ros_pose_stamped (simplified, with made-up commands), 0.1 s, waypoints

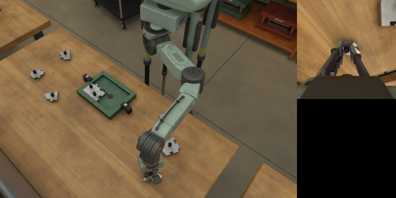R 773 332 37, 0 0 -100, -77 64 0, 18. Base. Camera 1048 508 963, -49 -34 -80, -56 83 0
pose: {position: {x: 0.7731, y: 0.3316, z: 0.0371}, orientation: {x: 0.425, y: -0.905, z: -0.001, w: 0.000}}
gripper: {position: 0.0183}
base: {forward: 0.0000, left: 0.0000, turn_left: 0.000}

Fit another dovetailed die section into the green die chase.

pose: {position: {x: 0.7733, y: 0.3317, z: 0.0380}, orientation: {x: 0.424, y: -0.905, z: 0.000, w: 0.001}}
gripper: {position: 0.0004}
base: {forward: 0.0000, left: 0.0002, turn_left: 0.000}
